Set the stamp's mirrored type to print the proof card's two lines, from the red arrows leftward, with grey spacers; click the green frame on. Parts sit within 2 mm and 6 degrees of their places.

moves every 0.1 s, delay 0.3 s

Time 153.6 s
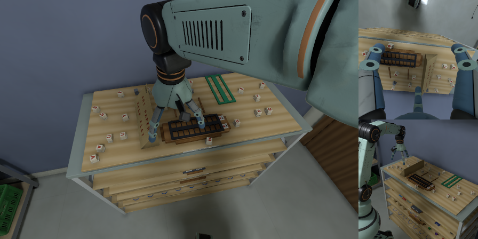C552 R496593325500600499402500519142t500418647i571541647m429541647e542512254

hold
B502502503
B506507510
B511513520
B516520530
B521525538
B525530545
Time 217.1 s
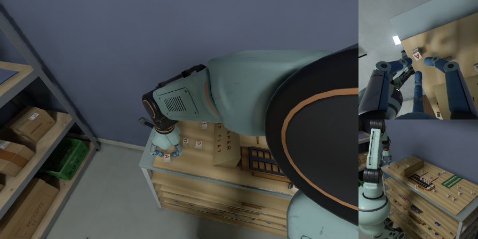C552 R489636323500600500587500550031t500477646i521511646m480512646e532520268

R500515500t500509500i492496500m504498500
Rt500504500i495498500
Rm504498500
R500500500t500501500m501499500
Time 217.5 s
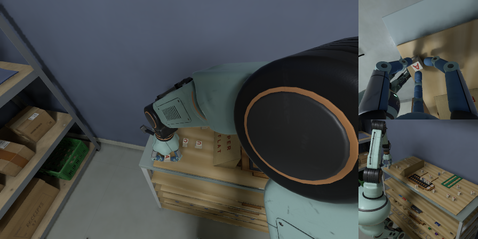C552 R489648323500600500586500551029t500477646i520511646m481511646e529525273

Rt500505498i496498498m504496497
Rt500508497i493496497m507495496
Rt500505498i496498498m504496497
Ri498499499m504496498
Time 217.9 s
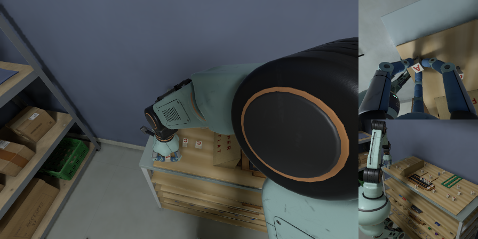C552 R489648323500600500586500551023t500480647i515509646m482511647e528525274

Rt500505498i497498499m505495497
Rt500506498i496497498m507494497
hold
hold
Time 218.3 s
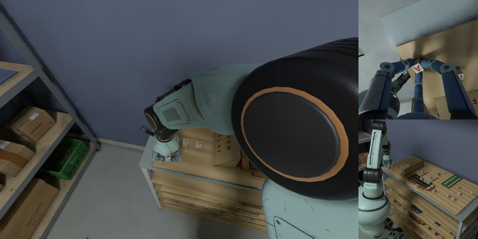C552 R489648323500600500586500551020t500482646i513508645m483511646e528525274

R501486500500499500500m507493497
R503470500500498500500
R512457499500495500500
R523451499500491500500
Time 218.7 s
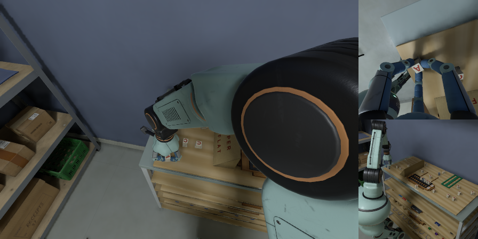C552 R489648323500600500586500552019t500482646i513507645m483511646e528525274

R538456500500485500500t500507497i495497498m507493496
R550468500500480500500t500508496i494497497m508492495
R558481500499477499500t500509496i493496497m509491495
R562491499499476499500
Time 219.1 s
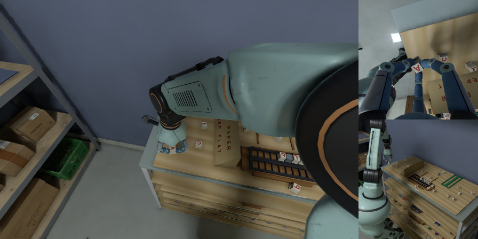C552 R496629323500600500580500560019t500482647i513507645m483511646e536518265

R564497500500475499500
R564500500500475499500
R564501500500476498500
R565501500500476498500
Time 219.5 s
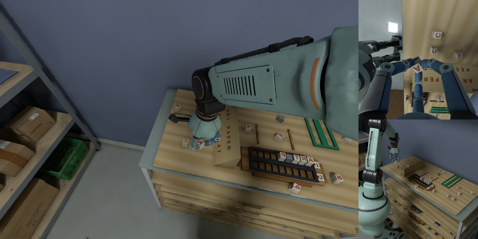C552 R518621323499600500558501581019t500482646i512507645m483510646e547512255

R565501500500476499500
R565501500500475499500
R565503501500475498500
R563507501500476498500
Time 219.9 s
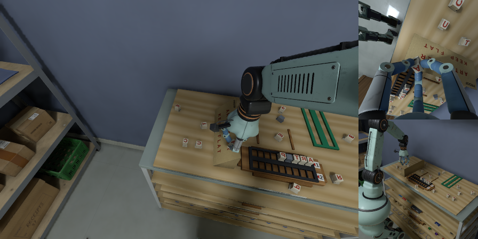C552 R549621323499600500521500598018t500482646i512507645m483510646e553510251

R561514501500479498500
R556522500499483498500
R540530501499489499500
R523535501500495499500
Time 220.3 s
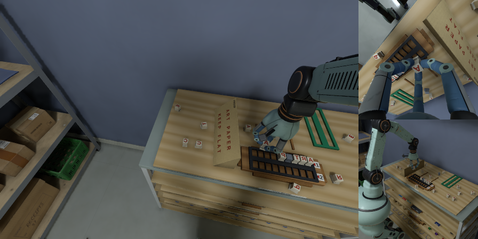C552 R576623324499600500485500599018t500482646i512507645m483510646e558511252

R510532500
R503524499500499499500
R501513500i495496497m509490495
hold
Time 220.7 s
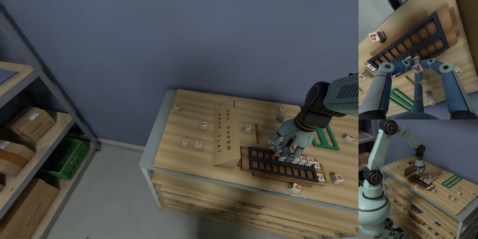C552 R591636324500600499472501596018t500482646i512507645m483510646e565516262

hold
hold
R500501500
R500502501
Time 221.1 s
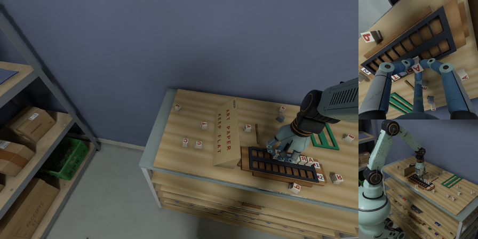C552 R592640324500600499471501596019t500482646i512507645m483510646e567518265

R500504501500499500500
R500505500
R500505500
R500505500
R500506500
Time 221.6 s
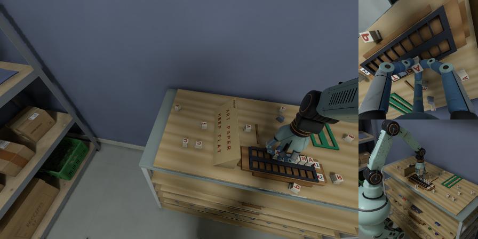C552 R592641324500600499470501595019t500482646i512507645m483510646e567518266

hold
hold
Rt500507497i497497498m507492496
Rt500503499i499499499m503497498
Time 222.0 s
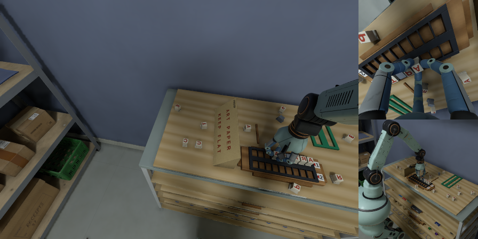C552 R592644324500600499470501595019t500482646i512507645m483510646e567519267

Rt500499500i501500500m499500500
Rt500497500i502501500m497501500
Rt500496500i503502500m497502500
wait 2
Ri504502501m500499500
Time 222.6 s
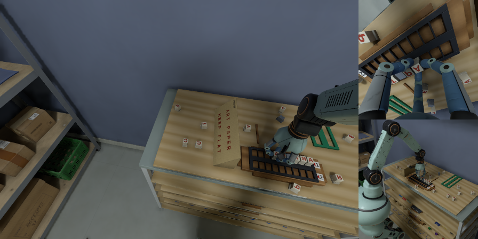C552 R592644324500600499470501595022t500480647i513507645m482511647e567519267

R500499500i504502501m500499500
R500488499500501500500i504502501
R501476496500504500500i503502501
R503477488501517501500t500499500
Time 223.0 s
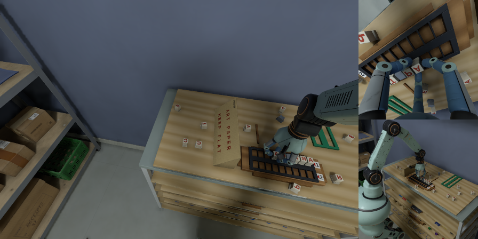C552 R592644324500600499470501595027t500477647i516509645m479512647e567519267

R506486481501531503500
R507493480501539503500
R506497481502540503500
R505498482502540502500
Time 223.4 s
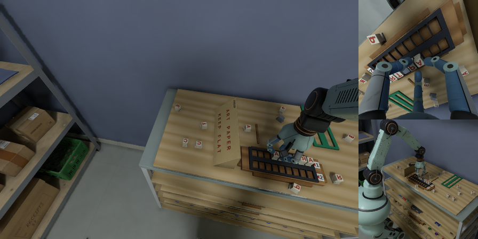C552 R592637322500600500481500598030t500477647i520511646m480511646e566516262

R505499482502540502500
R506500482503539502500
R506500482503540501500
R505500482502540501500
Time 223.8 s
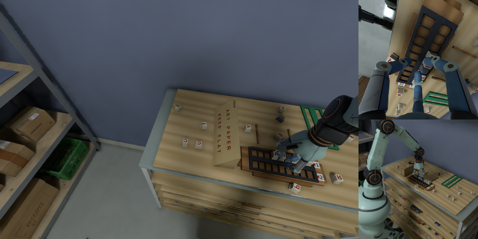C552 R595634313497600504540498592031t500476647i520512646m479511646e565512255

R504500482503540500500
R505501481503540499500
R505501480503538499500
R505502481502531500500
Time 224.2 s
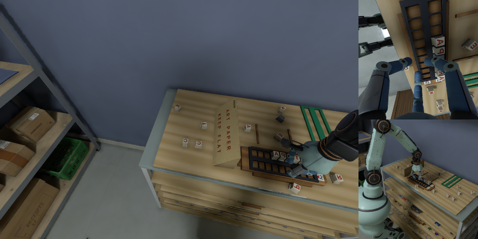C552 R597634306499600509585496553031t500476647i520512646m479511646e563510249

R505504481501522500500
R504503488500512499500
R501501496
R500500499500500500500
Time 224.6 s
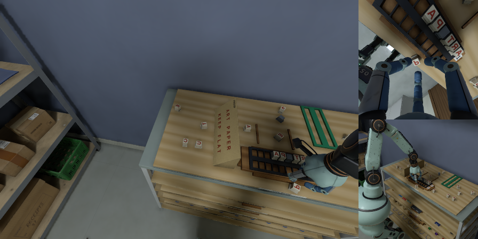C552 R600635297506599512600494501031t500476647i520512646m479511646e560508243

R500500500
hold
R500502501
R501513502501498498500
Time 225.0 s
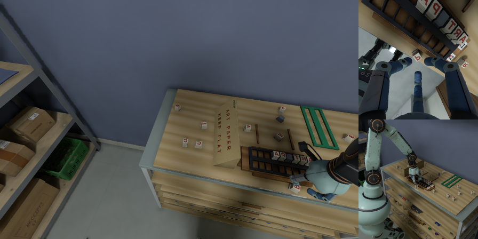C552 R601635294508599512599493490031t500476647i520512646m479511646e559508242

R503526504503496496500
R503528504503496497500
R501524502t500505500i496498500m504498500
R500514500
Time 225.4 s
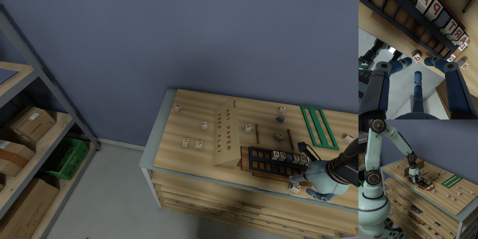C552 R601638295509599513599492491031t500476647i520512646m479511646e560508244

Rt500505500i496498500m504498500
Rt500500499i496498500m501500500
Rt500499500i496498500
Rt500503499i499499499m503498499
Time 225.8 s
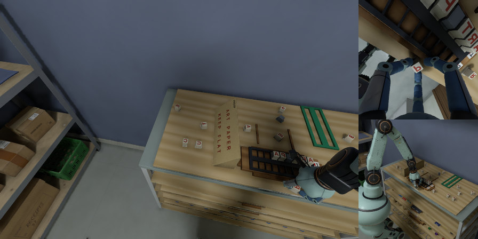C552 R601648295511598515599490495026t500479647i518511646m482510647e565511251

Rt500507498i496497497m507495497
Rt500510496i492495495m511493494
Rt500509496m511492494
Rt500507497i495497497m509493495
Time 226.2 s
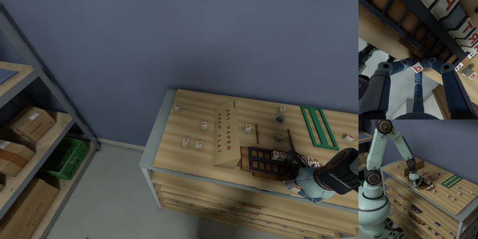C552 R602648295511598516599490495023t500479647i514508646m482511647e566511251

Rt500506498i497499499m506493497
hold
hold
R499484501500495500500
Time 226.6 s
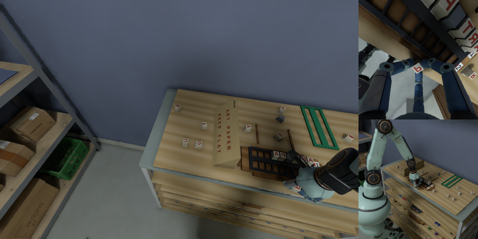C552 R602648295511598516599490495019t500482646i512507645m484511646e566511251

R498469504500488500500
R495466510500473500500
R492472517499458500500
R489481523499451500500t500507497i496497498m508492496
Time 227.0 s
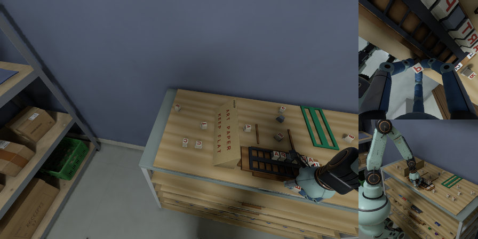C552 R601645295510598516599490497019t500481646i513508645m484511646e564510249

R487488527499450500500t500508497i494497497m509491495
R486494528499450500500t500509496i493496496m510490494
R486497529499450500500i494497497
R486500529499450499500
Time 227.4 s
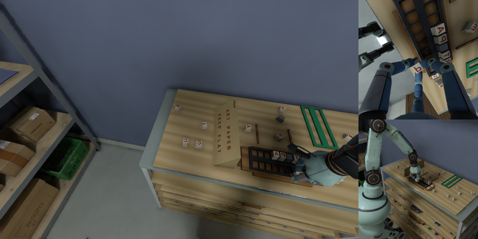C552 R598633302501598518586490550019t500481646i513508645m484511646e560508243

R486503529500451499500
R485508529500455500500
R486514527500462500500
R491519517500477500500
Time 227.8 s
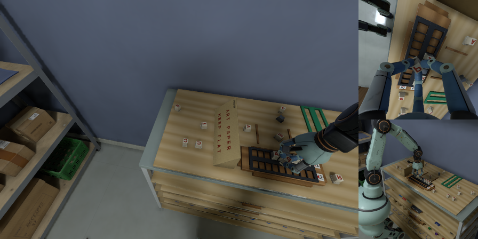C552 R591631315489599512529491595018t500482646i512507644m484510646e564511251

R497520506501492500500
R500513500t500507497i497498499m508491495
R500505499t500506497i498499499m506492496
R500501500
